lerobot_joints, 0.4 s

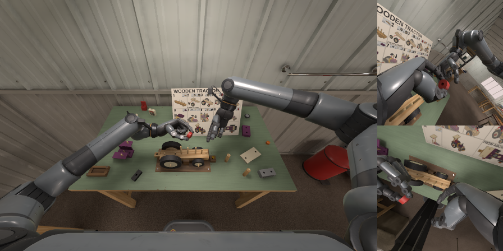R joints 67 58 -70 99 118 -88 69, 446 -96 1065, -87 36 -33, 35 -1 -94, 25, tips 17 18 124, 26 74 125, 6 44 75, -13 40 67. L joints 20 48 -33 107 129 -46 8, 457 2 1076, -54 -83 -11, -84 54 2, 10, tips 16 -26 123, 25 -62 125, 6 -45 64, -14 -43 57. Torso joints 778. Base. Head 0 50. Camera 127 0 1528, 64 0 -77, 0 -100 0
{"right_j1.pos": 67.1, "right_j2.pos": 57.9, "right_j3.pos": -69.8, "right_j4.pos": 98.9, "right_j5.pos": 117.8, "right_j6.pos": -87.6, "right_j7.pos": 69.2, "right_grip.pos": 26, "right_thumb_x.pos": 16.8, "right_thumb_y.pos": 17.8, "right_thumb_z.pos": 124.1, "right_index_x.pos": 26.0, "right_index_y.pos": 74.5, "right_index_z.pos": 124.8, "right_middle_x.pos": 5.6, "right_middle_y.pos": 43.8, "right_middle_z.pos": 75.2, "right_ring_x.pos": -13.1, "right_ring_y.pos": 40.3, "right_ring_z.pos": 67.1, "left_j1.pos": 20.1, "left_j2.pos": 47.8, "left_j3.pos": -33.4, "left_j4.pos": 106.7, "left_j5.pos": 129.5, "left_j6.pos": -46.2, "left_j7.pos": 7.8, "left_grip.pos": 11, "left_thumb_x.pos": 16.5, "left_thumb_y.pos": -26.4, "left_thumb_z.pos": 123.3, "left_index_x.pos": 24.9, "left_index_y.pos": -62.0, "left_index_z.pos": 124.9, "left_middle_x.pos": 5.6, "left_middle_y.pos": -44.8, "left_middle_z.pos": 63.7, "left_ring_x.pos": -13.6, "left_ring_y.pos": -43.0, "left_ring_z.pos": 56.6, "t1.pos": 777.8, "forward.pos": 0.0, "left.pos": 0.0, "turn_left.pos": 0.0, "pan.pos": 0.1, "tilt.pos": 50.0}

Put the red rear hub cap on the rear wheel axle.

{"right_j1.pos": 66.7, "right_j2.pos": 57.3, "right_j3.pos": -68.4, "right_j4.pos": 96.6, "right_j5.pos": 123.0, "right_j6.pos": -84.4, "right_j7.pos": 83.1, "right_grip.pos": 26, "right_thumb_x.pos": 16.9, "right_thumb_y.pos": 17.3, "right_thumb_z.pos": 123.9, "right_index_x.pos": 26.0, "right_index_y.pos": 74.7, "right_index_z.pos": 124.8, "right_middle_x.pos": 5.6, "right_middle_y.pos": 43.8, "right_middle_z.pos": 75.3, "right_ring_x.pos": -13.1, "right_ring_y.pos": 40.3, "right_ring_z.pos": 67.4, "left_j1.pos": 20.2, "left_j2.pos": 47.9, "left_j3.pos": -33.4, "left_j4.pos": 106.7, "left_j5.pos": 129.5, "left_j6.pos": -46.2, "left_j7.pos": 7.8, "left_grip.pos": 0, "left_thumb_x.pos": 20.4, "left_thumb_y.pos": -44.5, "left_thumb_z.pos": 118.3, "left_index_x.pos": 22.9, "left_index_y.pos": -44.6, "left_index_z.pos": 118.4, "left_middle_x.pos": 5.6, "left_middle_y.pos": -44.8, "left_middle_z.pos": 63.6, "left_ring_x.pos": -13.4, "left_ring_y.pos": -42.6, "left_ring_z.pos": 56.6, "t1.pos": 777.8, "forward.pos": 0.0, "left.pos": 0.0, "turn_left.pos": 0.0, "pan.pos": 0.1, "tilt.pos": 50.1}
